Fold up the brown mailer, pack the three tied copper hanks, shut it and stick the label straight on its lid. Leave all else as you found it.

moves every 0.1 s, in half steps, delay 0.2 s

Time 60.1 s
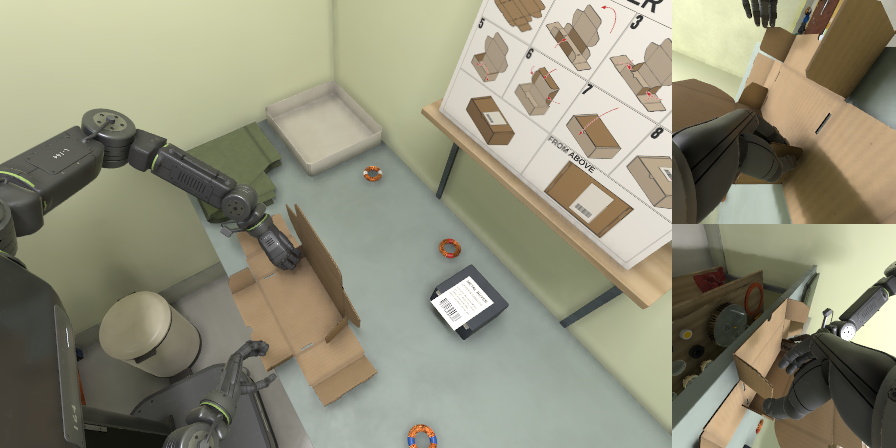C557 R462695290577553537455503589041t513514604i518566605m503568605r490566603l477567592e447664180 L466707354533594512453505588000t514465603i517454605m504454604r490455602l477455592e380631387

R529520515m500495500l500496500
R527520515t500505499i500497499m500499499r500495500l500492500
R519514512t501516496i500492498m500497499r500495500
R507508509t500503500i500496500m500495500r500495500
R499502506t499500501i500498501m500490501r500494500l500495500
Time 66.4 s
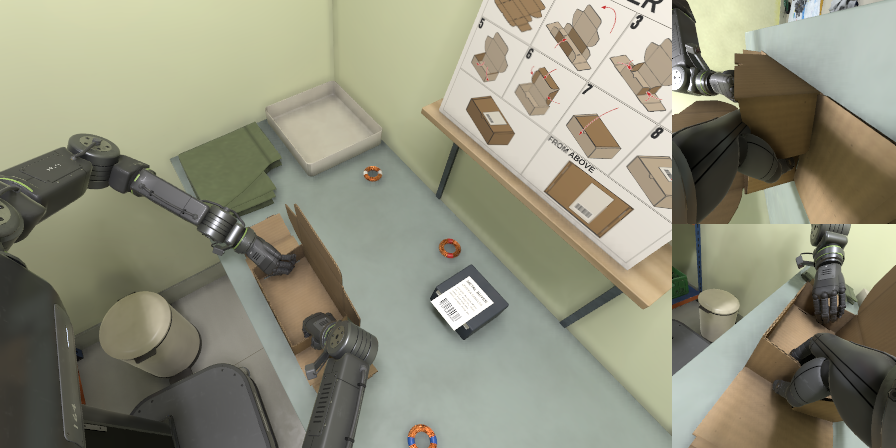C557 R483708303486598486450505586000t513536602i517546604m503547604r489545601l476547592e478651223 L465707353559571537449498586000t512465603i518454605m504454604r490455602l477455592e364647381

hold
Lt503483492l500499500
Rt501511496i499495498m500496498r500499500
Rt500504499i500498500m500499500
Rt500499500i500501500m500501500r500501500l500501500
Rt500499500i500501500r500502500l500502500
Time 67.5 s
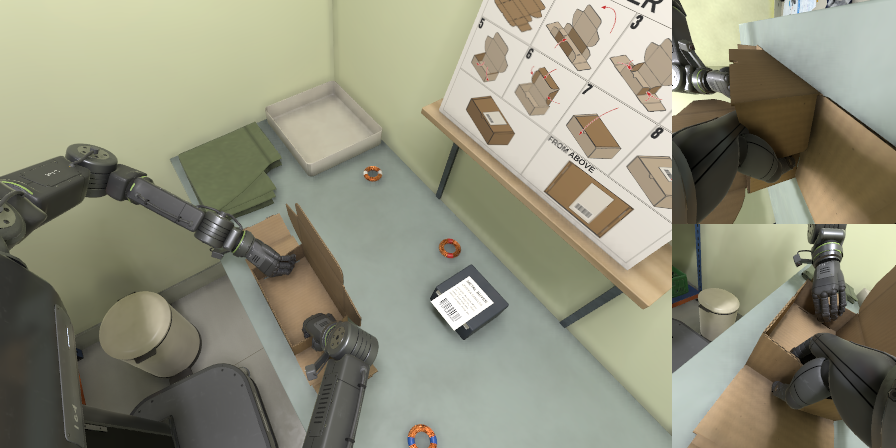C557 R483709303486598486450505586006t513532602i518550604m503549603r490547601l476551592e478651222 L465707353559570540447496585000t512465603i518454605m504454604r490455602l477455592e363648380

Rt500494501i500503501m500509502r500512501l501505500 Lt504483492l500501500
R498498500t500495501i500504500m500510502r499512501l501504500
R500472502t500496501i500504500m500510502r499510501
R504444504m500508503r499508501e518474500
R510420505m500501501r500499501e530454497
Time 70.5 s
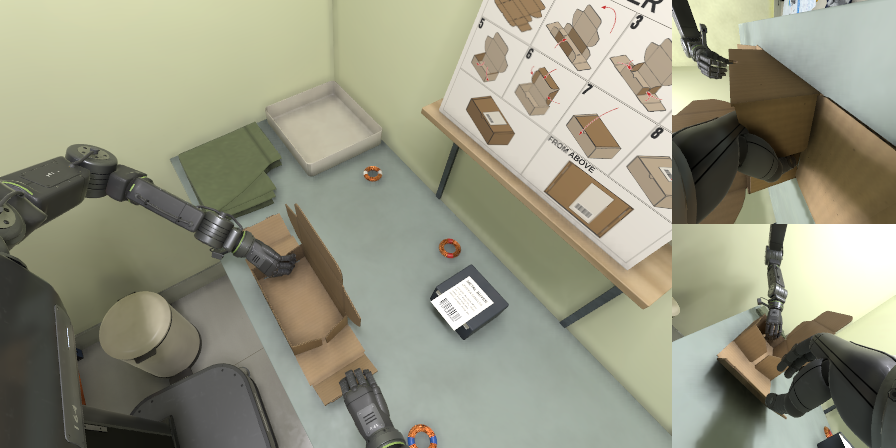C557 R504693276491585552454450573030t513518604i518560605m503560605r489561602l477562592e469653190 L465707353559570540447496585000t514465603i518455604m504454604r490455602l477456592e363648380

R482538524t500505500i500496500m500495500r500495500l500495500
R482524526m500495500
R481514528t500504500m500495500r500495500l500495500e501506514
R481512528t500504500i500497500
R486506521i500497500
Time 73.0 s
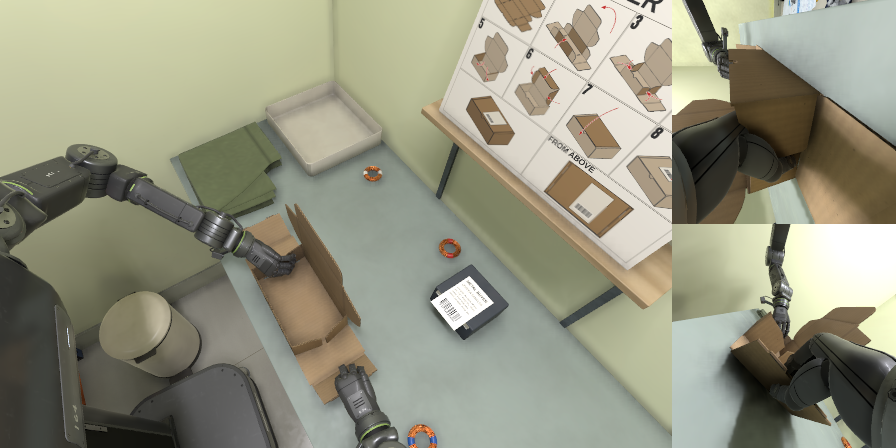C557 R500704285488582556454446570000t513530603i518541605m503540604r489539603l477540592e468658197 L465707353559570540447496585000t514465603i518455604m504455604r490455602l477456592e363648380

R486448517481504488500t503525488r501496498
R484450523479504488500
R482452526479504490500
R481456532479504490500
R479458536479506490500i498486493l501498499
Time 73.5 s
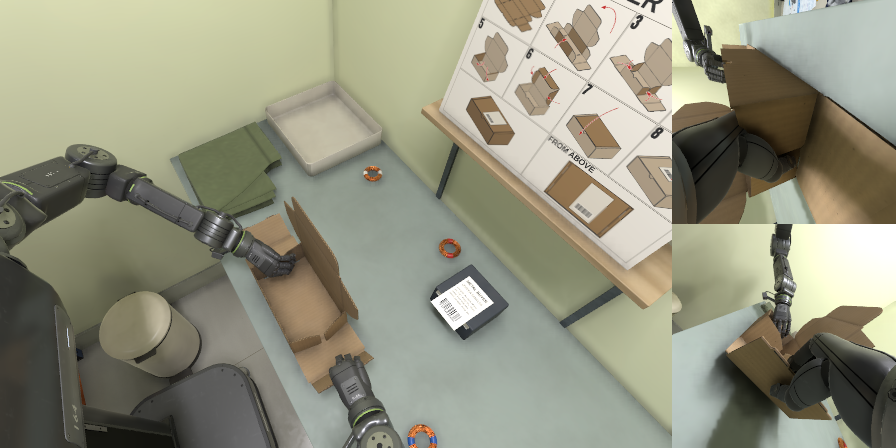C557 R498695288495590544452459578000t513529603i518539604m503540604r489539602l477540592e472651193 L465707353560570540447496585000t513465603i518455604m504455604r490456602l477456592e363648380

R474462540479506488500
R472466544479506488500i498488494m500496498e532470525
R470472547479504488500
R469476549481504490500 Lt505481491i499511495m500501499l500501500
R469480549481504490500
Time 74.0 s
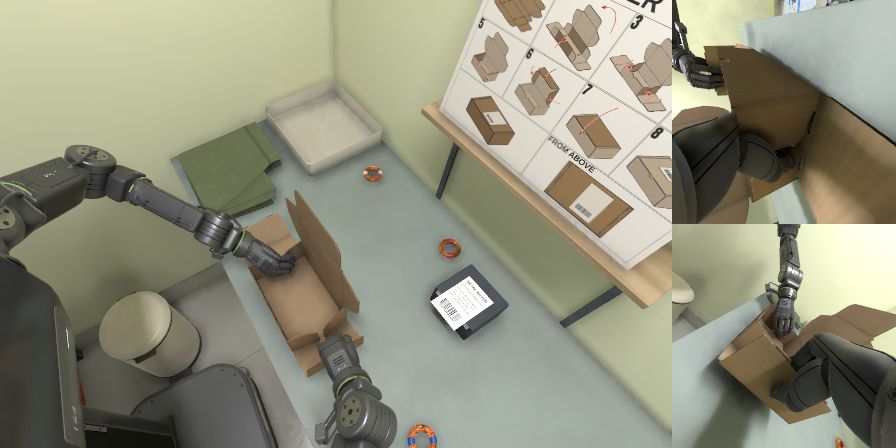C557 R494687294504596528452477585000t512528603i517537604m503539604r489540603l477542592e478645197 L465707353560569540447496585000t514466603i518455604m504456603r490457601l477456592e363648380

R472482546483506490500t503521492i499492496m501498499r501496498l501498499
R481486530t501507498i499497499m500499500r500499499l500499500
R491488513496504500500t500499500i501500500m500501500r500501500l500501500
R500490500502502504500t500499500i502501501r500501500l500502500
R505488492505502507500t500499500i501502501m500502500r500502500
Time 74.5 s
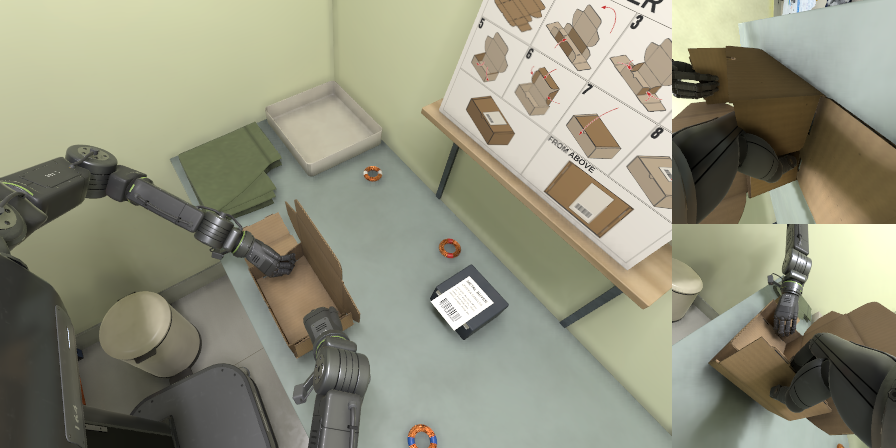C557 R489684303511598516454491588000t512527604i516538604m503540605r489540603l477542593e482643204 L465707353559570540447496585000t514465603i518455604m504455603r490457601l477457592e363648380

R510480481511500507500t501499500i500503501m500503500r500502500l500502500
R517472471519498510500t501497499i500508501m499508500r500507500l500506499
R522468460525496514500t501491499i500517501m500514500r500513500l500514499
R529472450529496517500t501484500i500522501m500516501r500519500l500520499
R538488435533494517500t500482500i500521500m501517501r500520499l500517500
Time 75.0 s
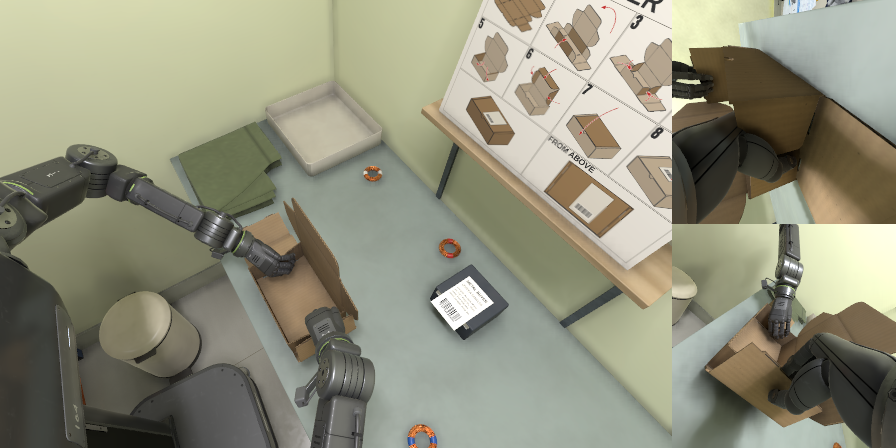C557 R491680300506597523454482587009t512522604i517542605m502545604r489546603l477548592e480642199 L465707353559570540447496585000t514465603i518454604m504455603r490456601l477457592e363648380

R549502420539494518500t500490501i500515499m501514501r501514499l500511500
R557516409540494520500t500498500l500506500
R557520407540494520500t500503500
R540516433529496515500t500505500 L498506502500500498500
R519508464517498508500t500504500
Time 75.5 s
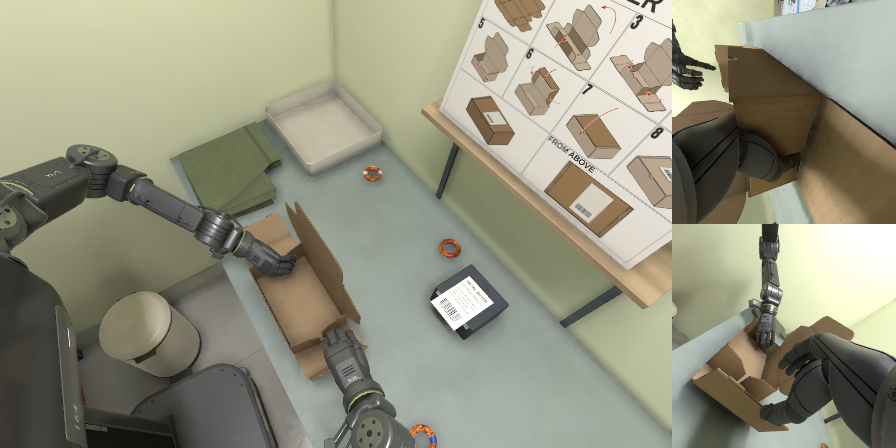C557 R499678285492588547455455577048t513506604i517567605m503567606r489568602l477569592e473647187 L465707353559570540447496585000t514465603i518454604m504455603r490456602l477457592e363648380

hold
hold
hold
hold
R507536495505502507500e497514514
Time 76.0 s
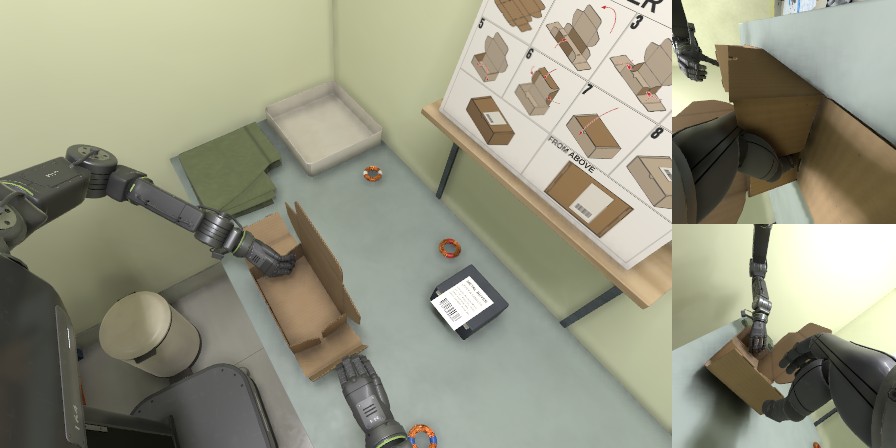C557 R503680279487582556456444571044t513510604i517567605m503567606r490568602l477570592e471649186 L465707353559570540447496585000t514465603i518454604m504455603r490456602l477457592e363648380

R513570493515502511500e489534529
R506590501521500514500 Lt503481491i498512495m500502500
R494584518519496512500
R478558538513494507500
R467534555506494503500
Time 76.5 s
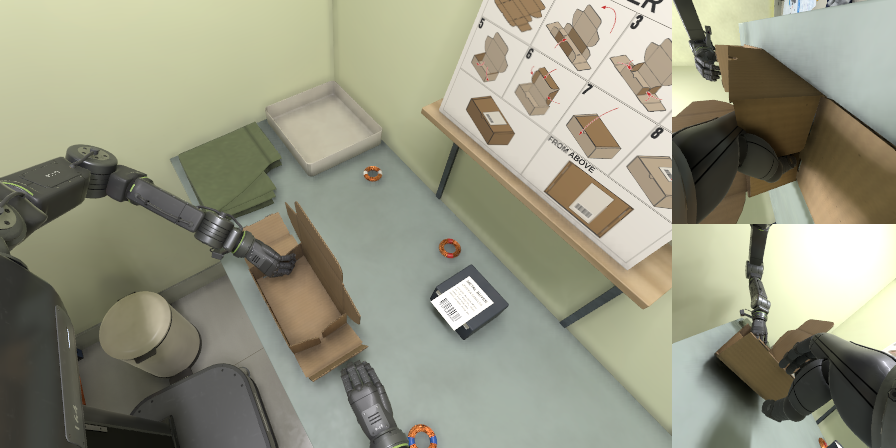C557 R504692279482575564460435565044t513510604i517567605m503567606r490568602l477570592e469655193 L465707353559570540447496585000t514465603i517454605m504454604r490456602l477457592e363648380

R458516564502494500500
R456506568498494500500t500498500i500502500m500503499r500502500l500502500
R458498566496494502500
R462492565494492503500i500503500m500502500e511500537
R462490563
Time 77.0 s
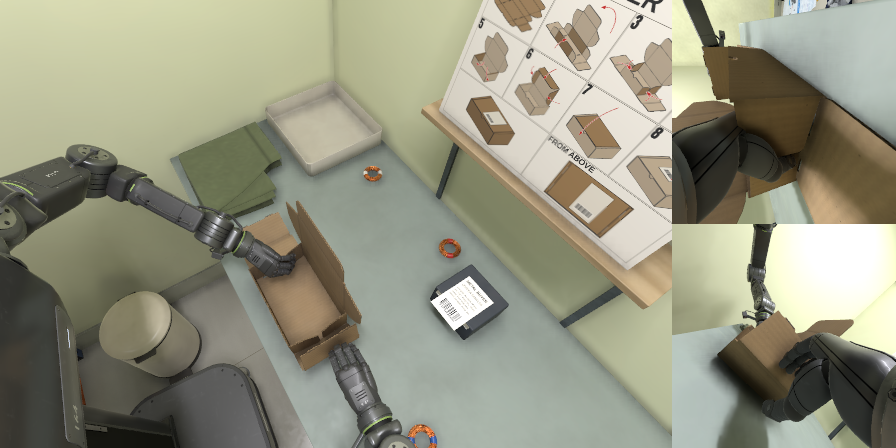C557 R497697292477573565459433561047t513509604i517568605m503569605r490569602l477571592e468660202 L465707353559570540447496585000t513464603i516454605m503454604r490456602l477457592e363648380

R462490559494496501500i501501500
R465490555494500497500
R467492551492500495500t500502500i501497500m500498500r500498500l500498500
R470496545491502491500t500505500m500499500 Lt503482492
R472502538485502485500t500512499i500495500m500497499r500496500l500496500
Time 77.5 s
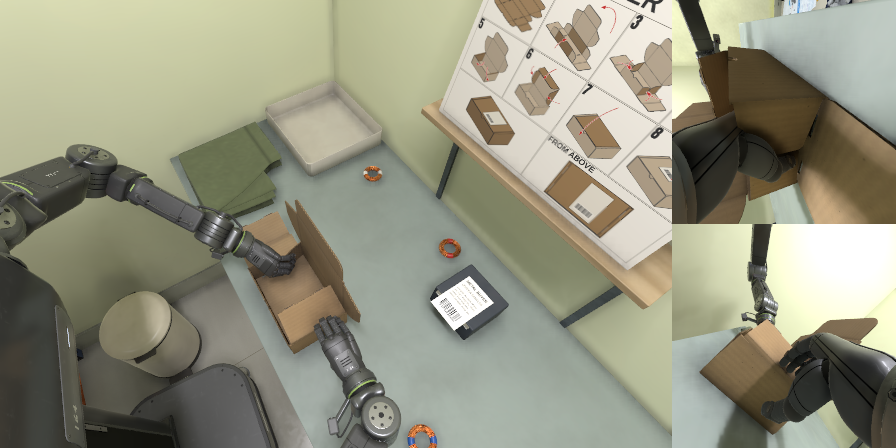C557 R490694304475575561457435563048t513509604i518570605m503570605r490570602l477571592e469660207 L465707353559570540447496585000t513464603i516454605m503455604r490456602l477457592e363648380

R480508526478504474500t501518498i499492500m500495500r500495500l499496500
R487510515469506463500t500508499i500496500m500498500e529464489
R491512507466508457500t500494501i500499501m500499501r500499500l499500500e537454485
R494514501466510455500t500494501m500498500r500498500l500499500e539450490
R494518499468510453500t500501500i500498500m500499500r500496500l500496500
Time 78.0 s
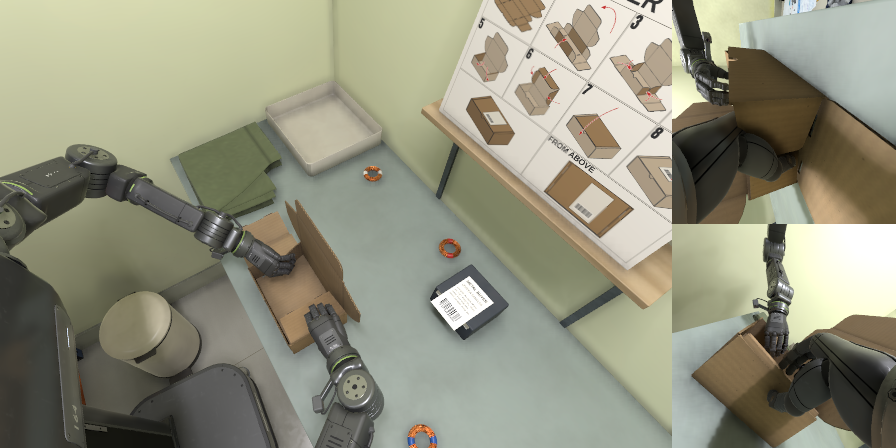C557 R486696309493588547449456574033t513520603i518565605m503566605r490564602l477566592e474656207 L465707353559570540447496585000t513464603i516454605m503454604r490456602l477457592e363648380

R496520496470510451500t500508499i500495499m500498499
R497522492480510450500m500499500 Lm500503498
R499524492491510449500
R499526492502506454500t500503500i500495500m500499500r500499500l500498500
R499526494512504461500i500495500m500498500r500498500
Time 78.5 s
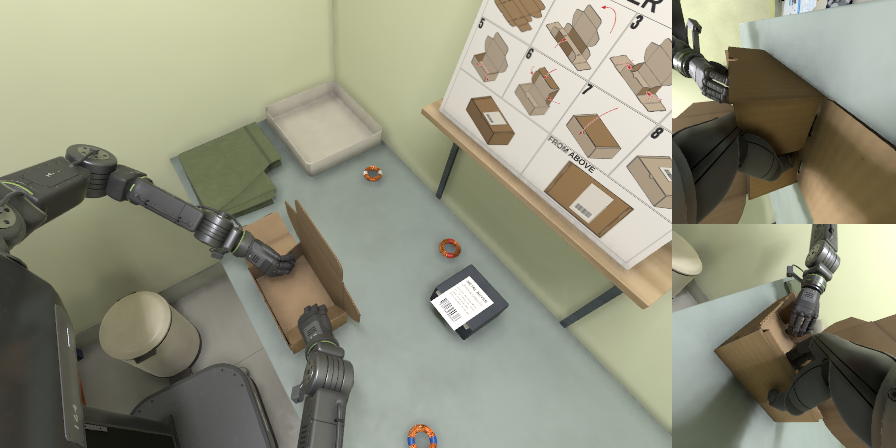C557 R487701308528592529446490584028t513524603i517565605m503564605r490560602l477563592e478649205 L465707353559570540447497585000t513464603i516454605m503455604r490456602l477457592e363648380

R499526494513502471500t500503500i500494500l500498500
R501526492512500477500t500504499i500493499
R503524494t500504499m500498500
R503520494t500504498i500492499r500499500
R503516494t501505498i500491499m500496499l500498500 Lt503483491r499500500
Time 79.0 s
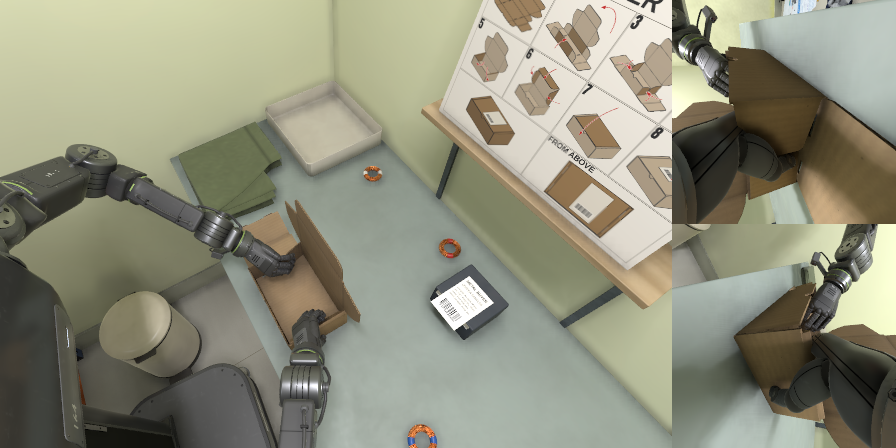C557 R487705308546581535446495584022t513528603i517564605m503563605r490559602l477560592e474654202 L465707353559570540447497585000t513464603i516454605m503454604r490456602l477457592e363648380

R505514494t501506498i500491499r500498500
R505514494t501507498i501491499m500496499
R505516494t501508498i501491499r500498500
Rt501509498i500491499l500499500
Rt502510497i500490498m500496499r500498500l500498500
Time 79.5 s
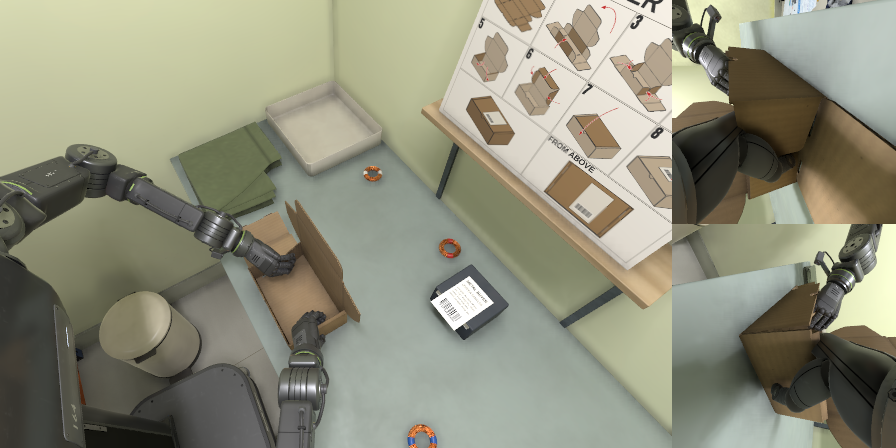C557 R487706308547581535446495584017t513530602i517560605m503559604r490557602l477559592e474654202 L465707353559570540447497585000t513464602i516454605m503454604r489456602l477457592e363648380

Rt502512496i500489498m500496499r500498499 Lr501501500l500499500
Rt502513495i500489497m500495499r500497499l500498500
Rt502515494i500489497
Rt503516494i500488497m500496499
Rt503517493i500488497m501496499l500499500
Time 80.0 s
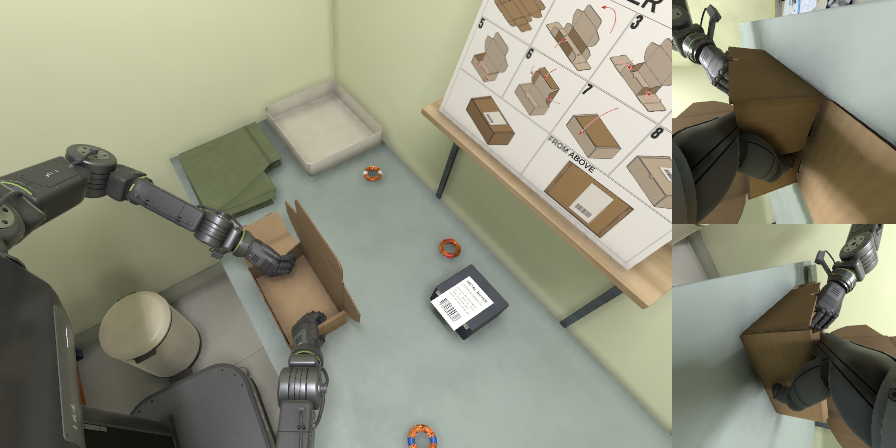C557 R487706308547582534446496584013t512531602i517557605m503557604r489555601l477556592e474654202 L465707353559570540447497585000t513464602i516454605m503454604r490456602l477456592e363648380

Rt503518493i500487497m501495499
Rt503520491i500486496m500494498r500498500l500498500
hold
Rt504522490i500485495m500494498r500498500 Lt502483492l500501500
Rt504523489r500497499
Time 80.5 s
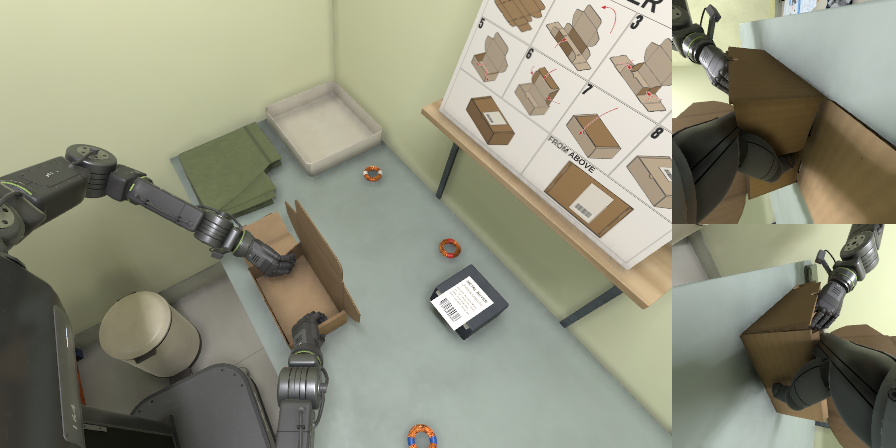C557 R487706308547582533447496584011t512532602i517556605m503555604r489554602l477554592e474654203 L465707353559570540447497585000t513464602i516454605m503454604r490456602l477456592e363648380

hold
Rt504524488i499485495m500494498r500497499
hold
hold
hold
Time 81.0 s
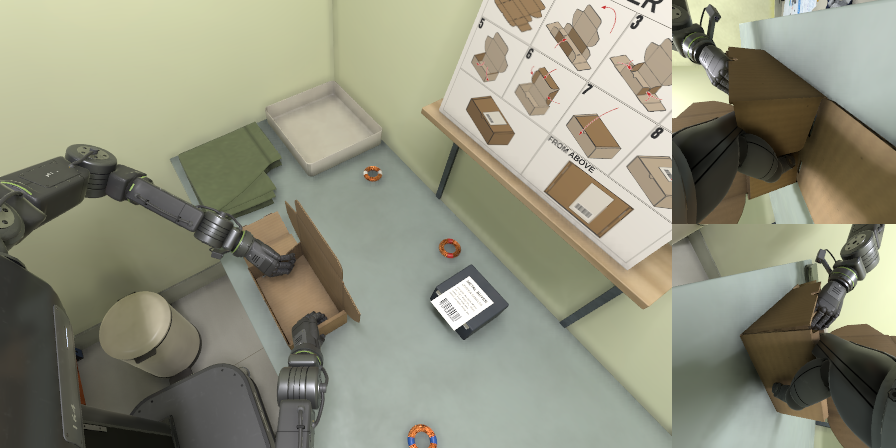C557 R487706308547582533447496585010t512532602i517555605m503555604r489554602l477554592e474654203 L465707353559570540447497585000t513464602i516454605m503454604r490456602l477457592e363648380

R505516494
hold
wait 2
R504514496
hold
R504512496
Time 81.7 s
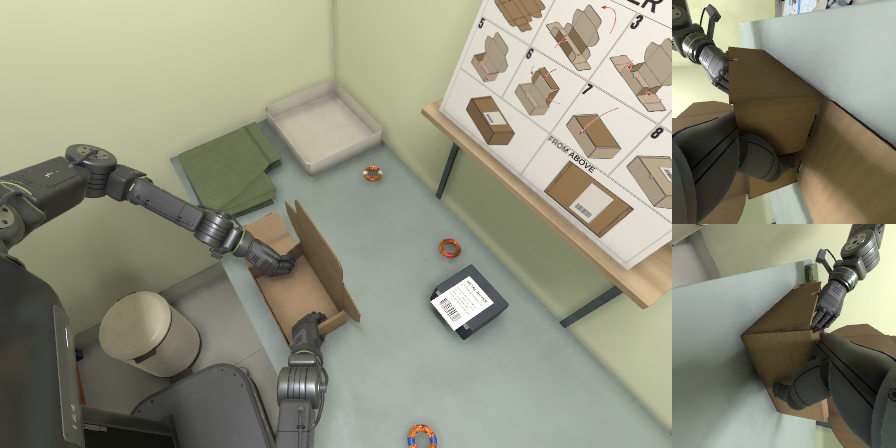C557 R487706308547582533447496585009t512532602i517554605m503554604r489554601l477554592e474654203 L465707353559570540447497585000t513464602i516454605m503454604r490456602l477457592e363648380

hold
R505510494
hold
hold
R504512496
hold
hold
hold
R504514496
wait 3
R505512494
hold
R504510496
hold
R504508496
hold
hold
R504514496t504522489i500486495
R504520496t503519491i500488496m501496498
R505524494t503517493i500490497r501498500
R505528494t503515494m500497499
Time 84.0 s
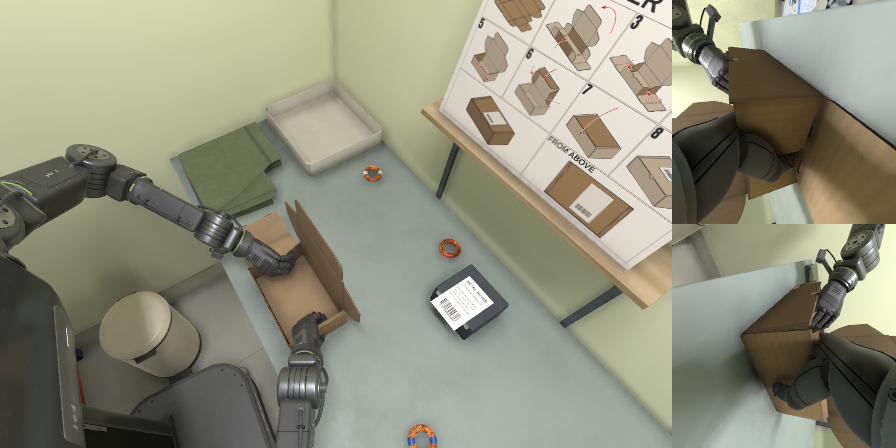C557 R487706308547582533447496585009t512533602i517554605m503554604r489553601l477554592e474654203 L465707353559570540447497585000t513464602i516454605m503454604r490456602l477457592e363648380

R505532494t503514494i500491497 Lt502484492i501514494r499501500
R505534494t503513495i500492498
Ri500493498m500498499
Rt503513495 Lt501483492i498511495m500502499r501503499
R507526495t503512496r500499500
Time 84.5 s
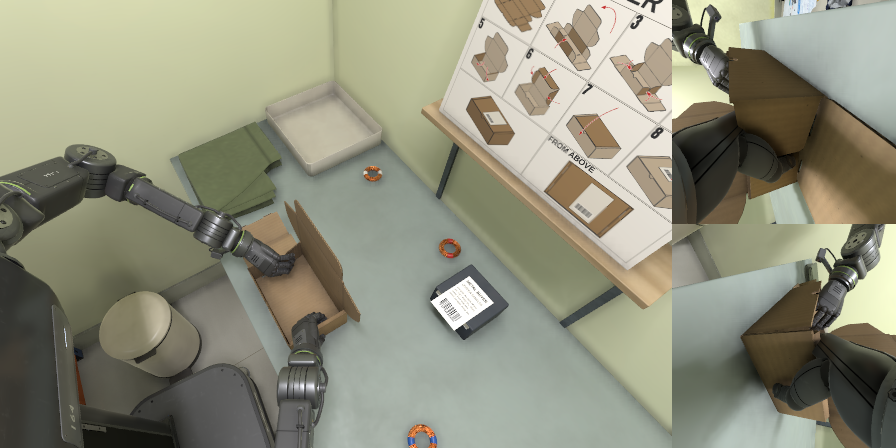C557 R486706308547582533447496585008t511532602i517552604m503553604r490552602l477554592e473655203 L464707353559570540447497585000t513465603i520455605m503455603r489456602l477457592e363648380

R507520495i500496499
R507514495i500497499m500501501
R507510495r500499500
hold
hold
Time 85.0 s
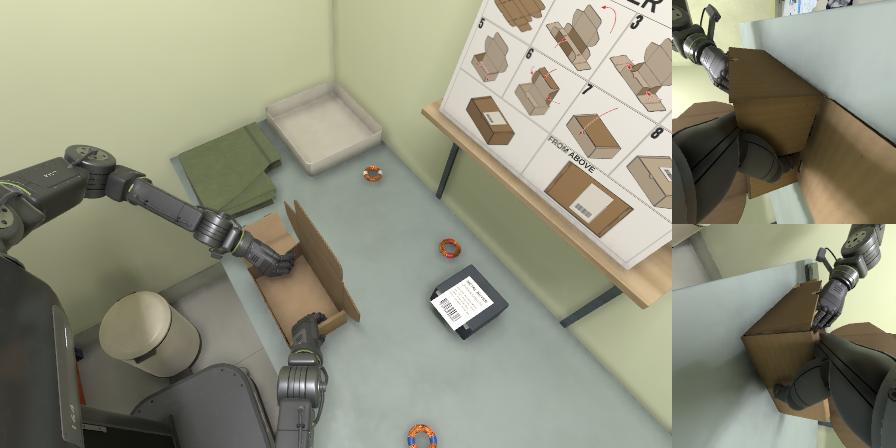C557 R486706308547583532447497585007t511532602i517551604m503553604r490552602l477554592e474655203 L464707353559570540447497585000t513466603i520455605m503455603r490457602l477457592e363648380

hold
Rt504519492i500492497m500497499r500497499 Li497511495r500501500
Rt504523488i500489495m500496498
Rt504525487i499487495m500494498r500496499l500498500
Rt504525487l500497500 Lt502482492i499512494
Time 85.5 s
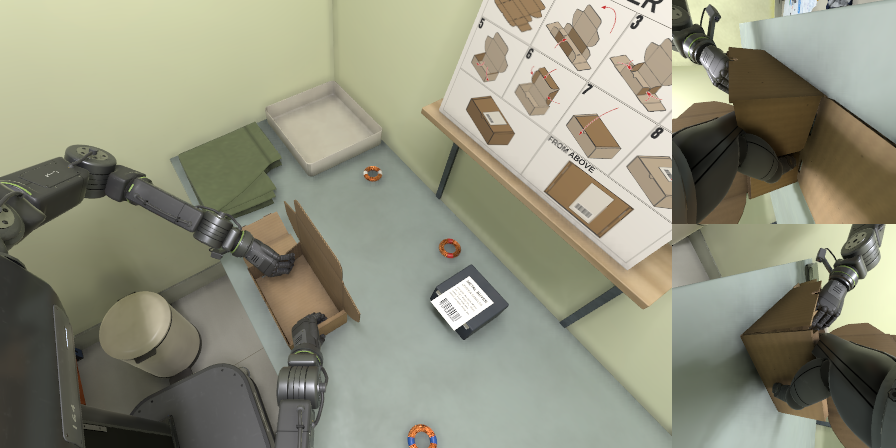C557 R487706308547582532447497585005t512533602i518550604m503551604r490551602l477554592e473655203 L464707353559570540447497585000t513465603i518454605m503455603r490457602l477457592e363648380

R502514496
Ri500489496m501497499
R504514496r500496499
Rt505525487m500496498
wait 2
R504520496t504521491i500492497m500498500
R504524496t503517493i500494498m501499500r500497499
R504526496t503514494i500495498m501500500r500498499
R505530494t503513496i500496499
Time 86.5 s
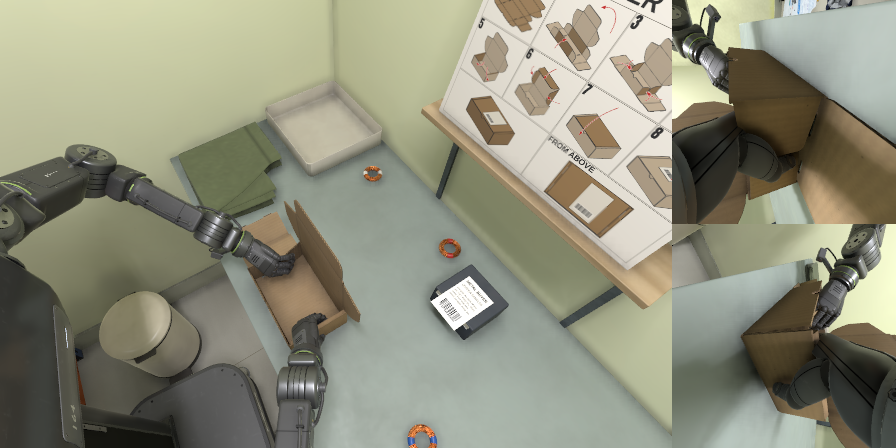C557 R487706308547582532447497585004t511533603i517549604m503550604r489550602l477551592e473655203 L464707353559570540447497585000t513465603i516454604m503455604r490457603l477457592e363648380

R505532494t503511496i500497499m500501500
R507534495i500498499
R507536495504496496500t503510496r500499500
R507536495t503510497
R507534495t503510497i500499500
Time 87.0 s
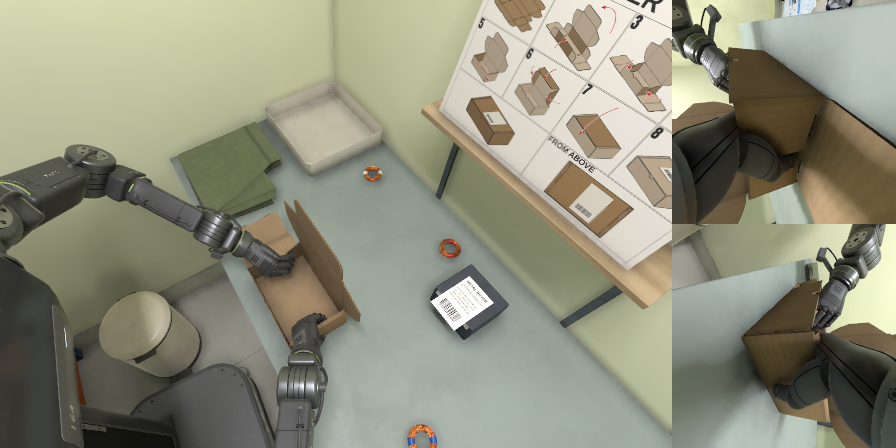C557 R486707308547582532447497585006t511531603i517549604m504551604r489549602l477551592e473655203 L464707353559570540447497585000t513465603i516454604m503455604r490457603l477457592e363648380

Rt503510497
R507526495m500501500
R507518495
R507510495
R507504495t503510497
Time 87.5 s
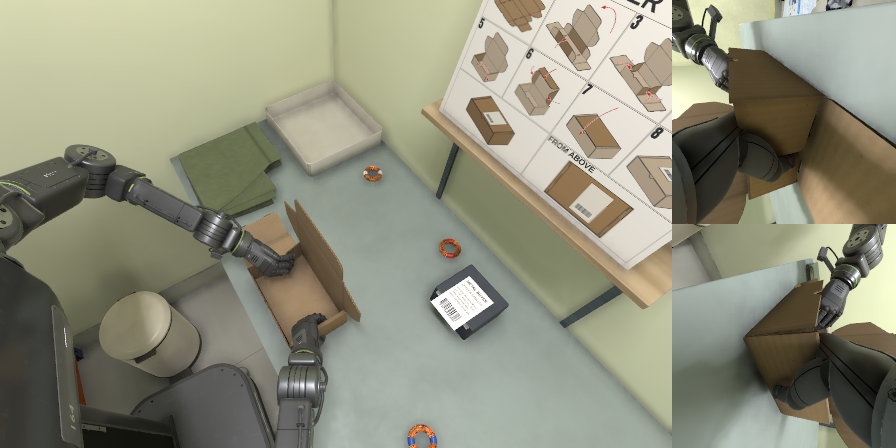C557 R486707308546583532447497585007t510530603i517549604m504552604r489549602l477551592e473655203 L464707353559570540447497585000t513465603i516454604m503455604r490457603l477457592e363648380

R507504495t503509497
hold
Rt502509497m500499500
R505506494
Rt501509497
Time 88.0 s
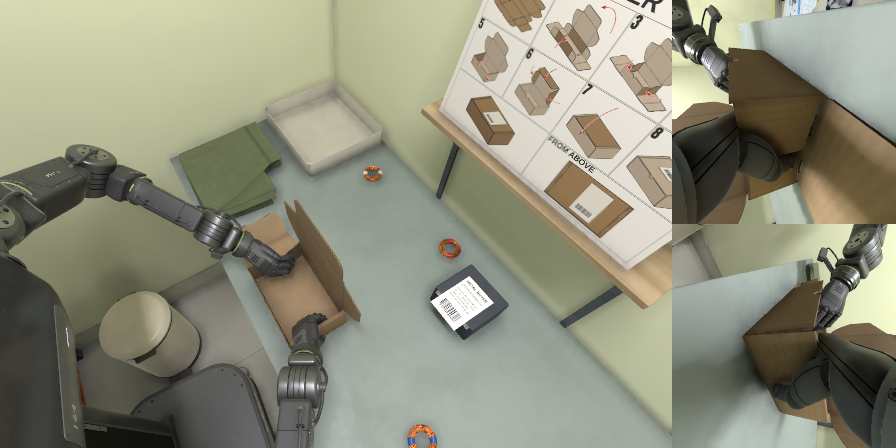C557 R487707308547582533447497585007t512531603i518550604m504552604r489550602l477551592e473655203 L464707353559570540447497585000t513464603i516454604m503455604r490457603l477457592e363648380

Ri500498499l500499500
Rr501498499
Rt500509497 Le489522485
Le482534474
Le477542466
Rr500499500 Le479542464
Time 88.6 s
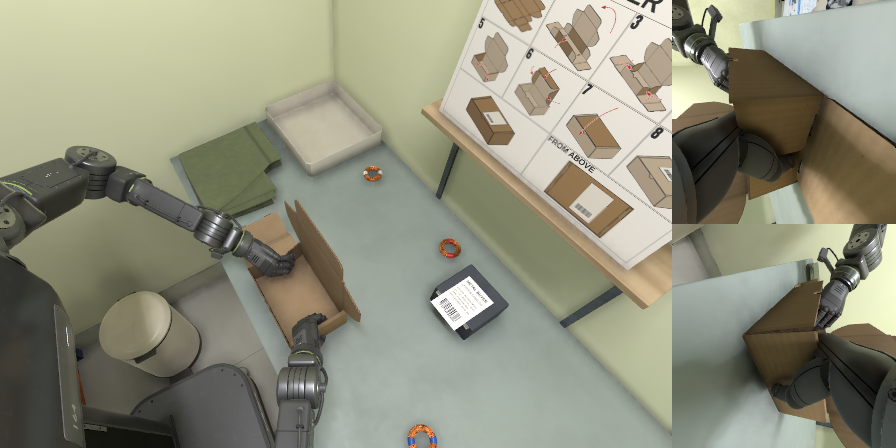C557 R487707308548582533447497585007t512531603i518550604m504551604r490550602l477550592e473655203 L465707353559570540447497585000t513464603i516454604m503455604r490457603l477457592e362650378

hold
hold
Rr500498499
hold
Rt500509497
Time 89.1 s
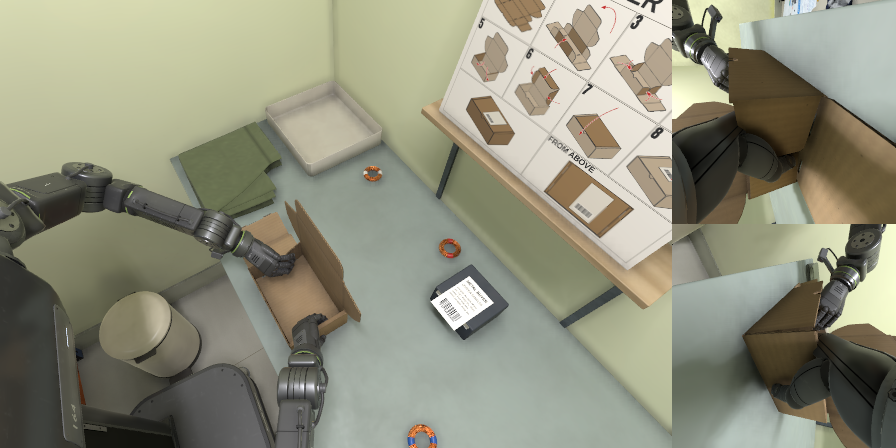C557 R487707308548582533447497585007t512531603i518550604m504551604r490550602l477550592e473655203 L465707353559570540447497585000t513464603i516454604m503455604r490457603l477457592e359655374

hold
Lt502485493i500512495r500501500
R500506496498498496500 Lt501494498i500505499m500501500
R498506498491498491500 L500504500t500501500i500499500m500499500r500499500
R496506500491498491500t499509497 L491484493m500499500l500499500
L477458486t500501500i500498500m500498500r500498500l500497500
L466436481t500502500i500498500m500497500r500497500l500496500
L461426484498500500500t500505500i500496500m500495500r500495500l500495500
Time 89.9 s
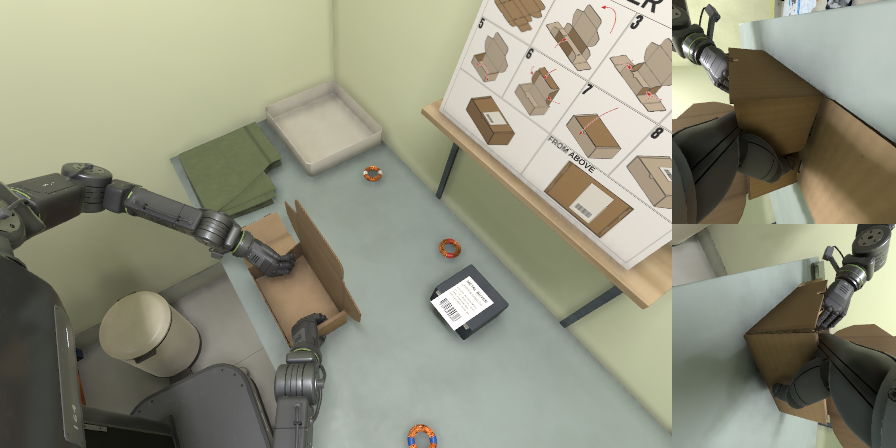C557 R487707308550582529447502585006t511532603i518550604m504551604r490550602l477550592e473655204 L464706353559570540447496585001t513467603i516452605m503454604r490456603l477457592e357654375

Ri500497499 L466434503483502510500t500513501i500491500m500490501r500486500l500489500
L469444527462502525500i501492500m500491501r500488500l500487500e499414552
L473452550446502537500i501494500r500492499
L476456566436500540500r500497499l500494500
L477458572434500540500
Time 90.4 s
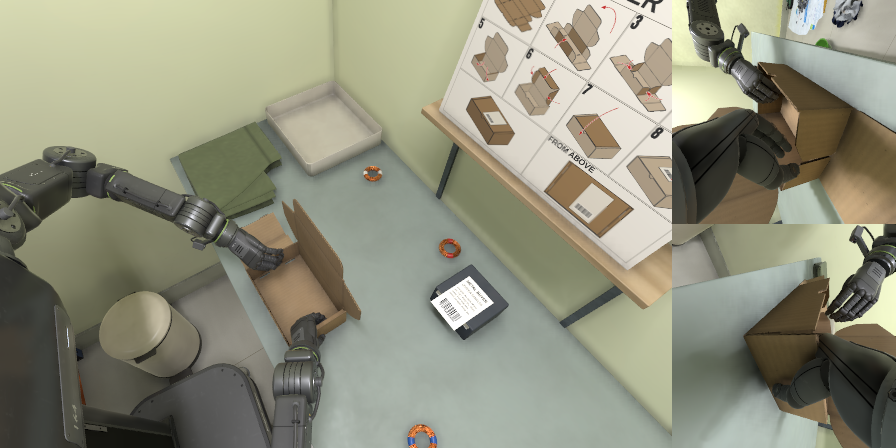C557 R486707308550581529446503584006t511532603i518550604m504551604r490550602l477550592e473655204 L457693353553579530448502585022t513478604i517443605m503443605r489443603l477443592e354641383

L477464572432502538500t500501500i500498500m500498500r500498500l500498500
L469476577440508523500t500502500l500498500
L456492584450510501500
L443510593459512484500
L437524597466512475500
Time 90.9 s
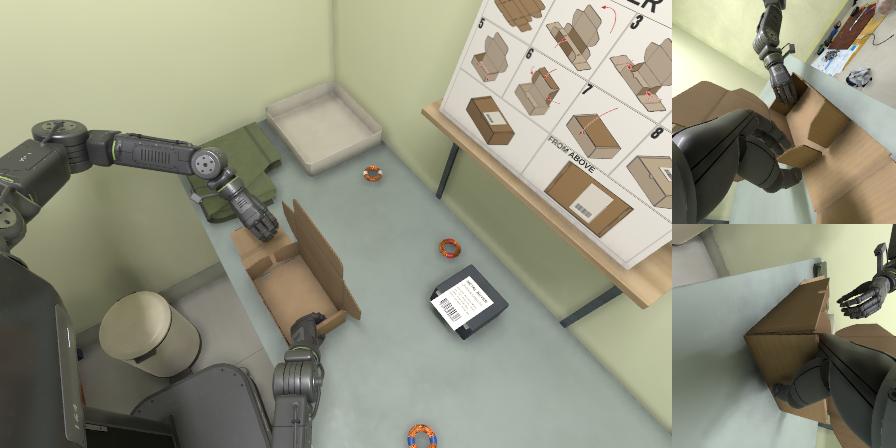C557 R486707308550581529446503584006t511532603i518550604m504551604r490550602l477550592e473655204 L450687368530595489447526580028t513481604i517440605m503440605r489440602l477438592e355636385

L449524572478508478500
L470516539
hold
hold
L500500498500500500500
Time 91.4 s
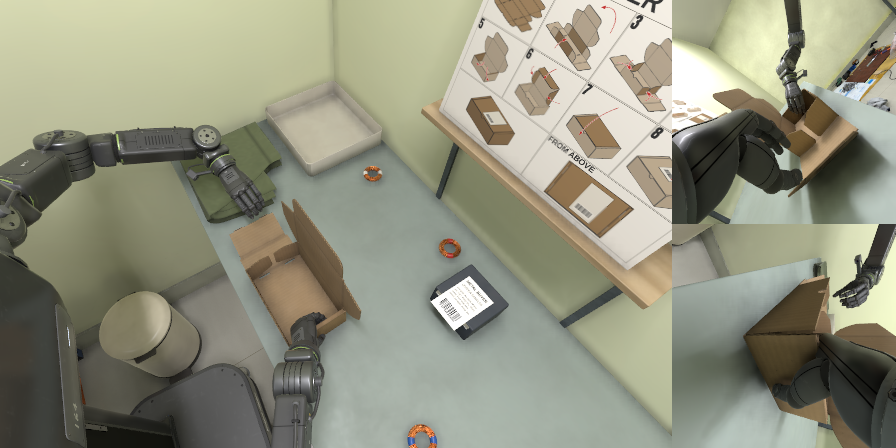C557 R486707308550581529446503584006t511532603i518550604m504551604r490550602l477550592e473655204 L441690383540586470456547576029t513482604i517440605m503440605r489440602l477438592e354640383

hold
hold
L489530491492498495500
L482558482487496491500
Rt501508497 L486568475487498491500
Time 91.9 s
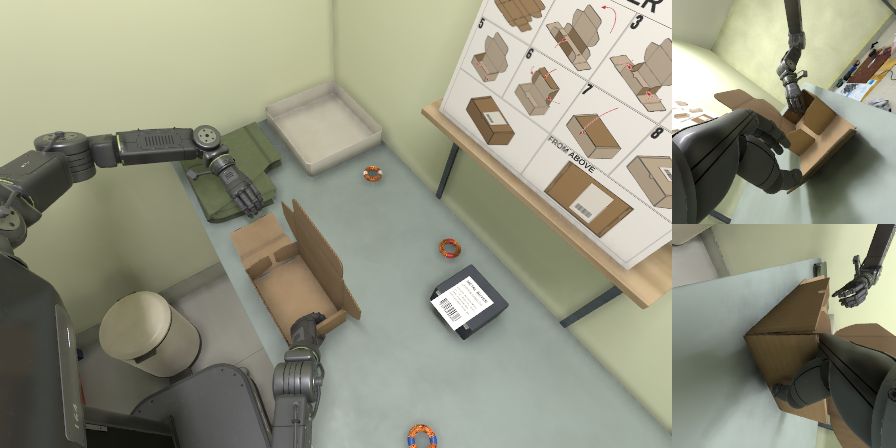C557 R486707308550581529446503584006t511532603i518550604m504551604r490550602l477550592e473655204 L441691383541586469457548576029t513482604i517440605m503440605r489440602l477438592e354641383

L499558472t500498500i500501500m500502500r500503500l500503500
L511538471t500496500i500503500m500504500r500505500l500505500
L519522468r500505500l500505500
L521512468t500496500i501504500m500504500r500504500l500504500
L519508468i501503500m500504500e506506497
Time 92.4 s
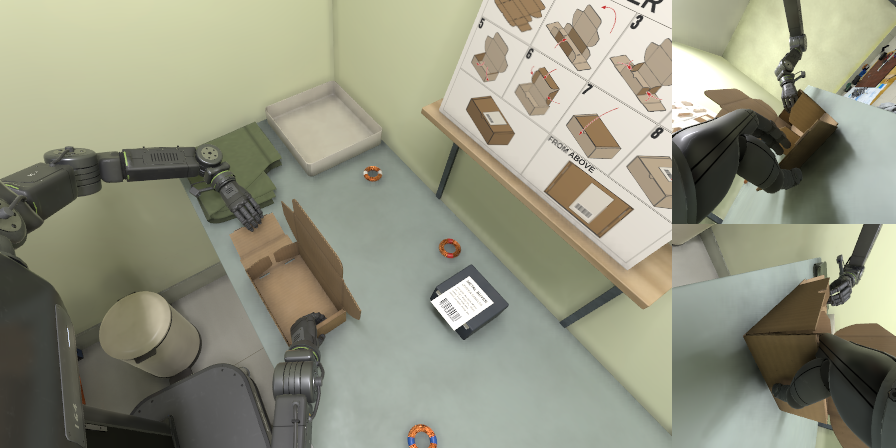C557 R486707308550581529446503584006t511532603i518550604m504551604r490550602l477550592e473655204 L440702378545582464458555572024t513479604i517442605m503443605r489443602l476441592e356649378

L512504477t499497500i500504500
Lt500498500i499500500m501500500
Lt501489497i499505499m501502499
Rt500508497 Lt502484495i500507498m500504499r500504500l500505500
Lt502478491i500511496m500506498
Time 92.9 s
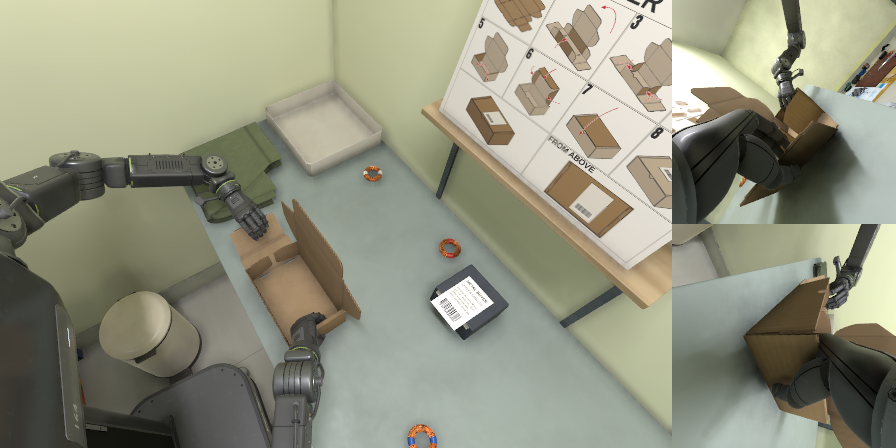C557 R486707308550581529446503584006t511532603i518550604m504551604r490550602l477550592e473655204 L443704373545582464458555572017t513475604i517446605m503446605r489446602l476444592e356650378

Lt502481491i500510496m500505498
Lt502485493i500510496m500505498r500503500l501502500
L500496498502498500500i500511496m500505498r500503500l501502500
L505478492508498505500i499512496m500506499r500503500l500502500
L507460487515496511500t502485493i499512496r500503500l500503500
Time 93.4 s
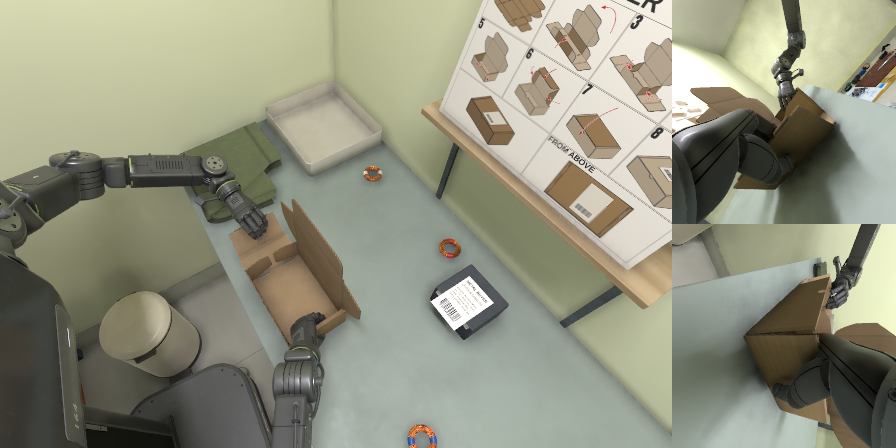C557 R486707308550581529446503584006t511532603i518550604m504551604r490550602l477550592e473655204 L443704373545582464458555572000t514462600i518451603m503451603r489451602l477449592e356649378

L512446479519496516500t502484492i499513495m500506498r501504498
L515442473521494516500t502483491m501507497r501505498l500503500
Rr500499500 L519444468523496516500t502481491
R500504498 L524448462523496516500
L528452458523494516500t502480490i499511496r500503499l501504499
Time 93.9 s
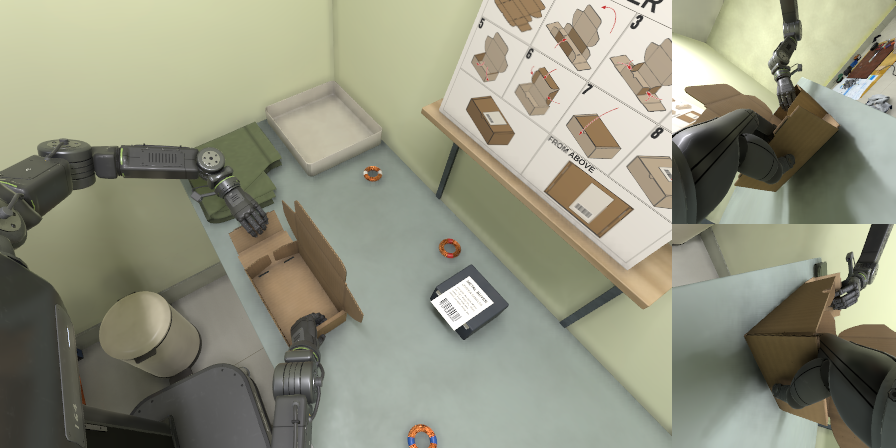C557 R486707308550581529446503584007t511532603i518550604m504551604r490549602l477550592e473656204 L445696370538589475452542577000t514464601i518454604m504453604r490453602l476451593e353640383

Rt501509497 L530458453523494516500
Ri500498500r500499500 L533462449523494516500i499509496m500505498l502505498
L533468447521494516500
L535474447521494516500t503479489
Rr500498499 L535480449519494514500t502484492i500507497m500504498l501504499e550502507
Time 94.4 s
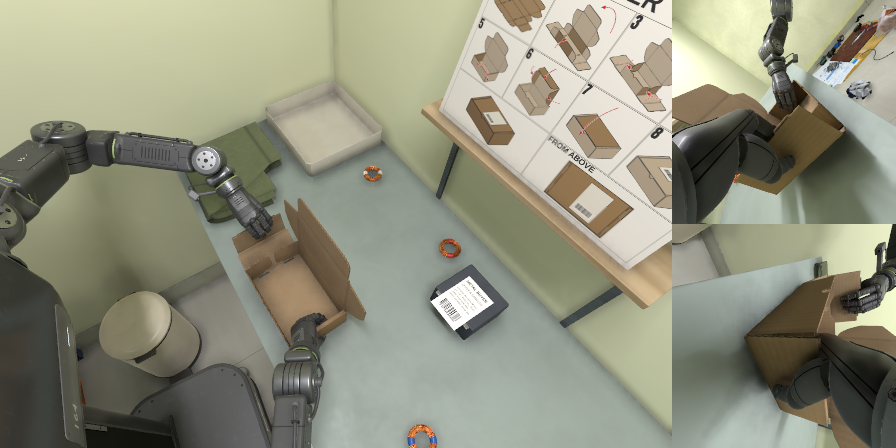C557 R486707308551581529447503585007t510531603i518550604m504551604r490549602l477550592e473656204 L450687362526596493445521581000t513464602i517455604m504454604r490452603l477451593e357635386

L525484464511494509500t501494498i500502499m500501499r500501500l500501500
L511486485t500501500i500499500m500499500r500499500l500499500
Rr500499500 L500488498498496500500t500501500m500499500r500499500l500499500
L495488506492496497500t500501500i500498500m500498500r500498499l500499500
L489482515487500493500t500501500i500497500m500497500r500497500l500498500
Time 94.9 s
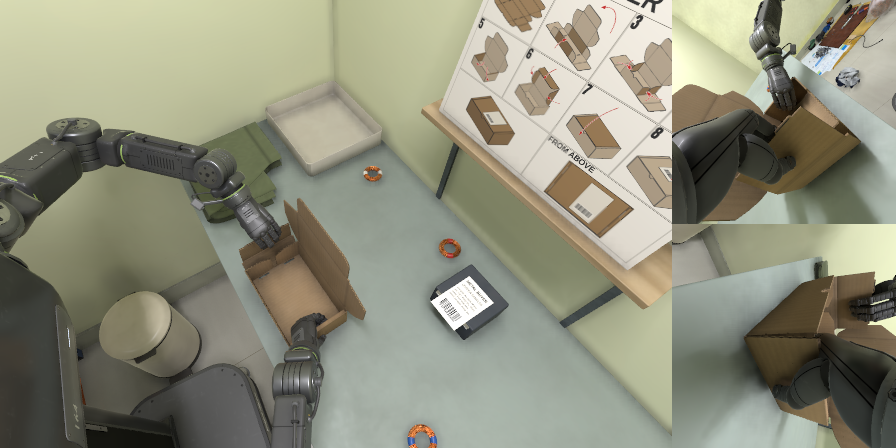C557 R487707308551581529447503585007t510531603i518550604m504551604r489549602l477550592e473656204 L455683355519598503442509581001t513467602i517454604m504453605r489451603l477449593e363634387

L482474526481502488500t500505500i500493501m500493500r500493500l500495499
L474468538478504482500t499514501i500487501m500488501r500491500l500489499
Ri500497499 L468472545474504480500t499523501i500483501m500486501r500488500l500485499
Rr500498499 L456486560470506475500t499518501m499487501r500490500
Rt502509497 L447502577466506473500t500509500i500492500m499492500r500491500l500493500
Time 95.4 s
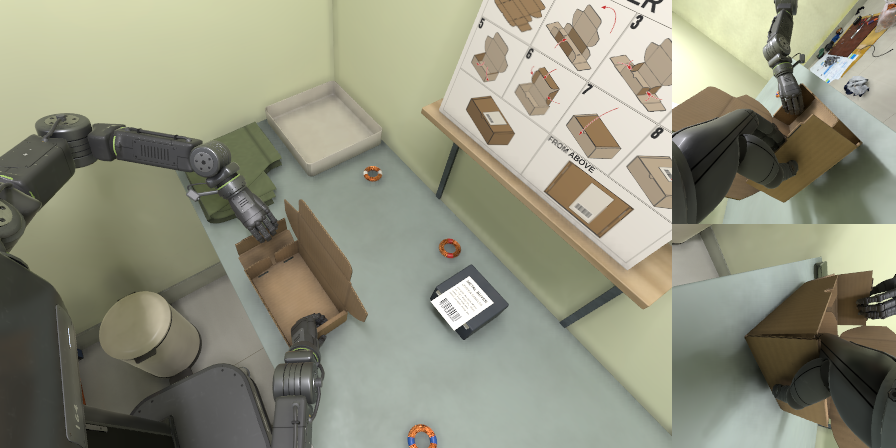C557 R486707308551581529446503584007t510531603i518550604m504551604r489549602l477550592e473656204 L452678360526596491443523579021t513477603i517444605m504443605r489443603l477440592e355631387

L439514591465506471500t500501500
L440518589467506471500
L456514564476504478500
hold
hold
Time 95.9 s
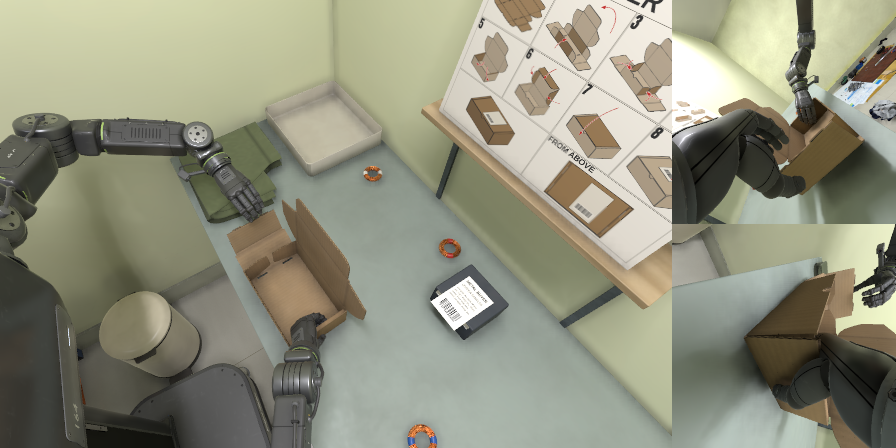C557 R486707308551581529447503584007t510531603i518550604m504551604r489549602l477550592e473656204 L442679376542584467454551572044t512490604i517433605m503433605r489432603l477430592e348632385

hold
hold
L498500498
hold
L498500498
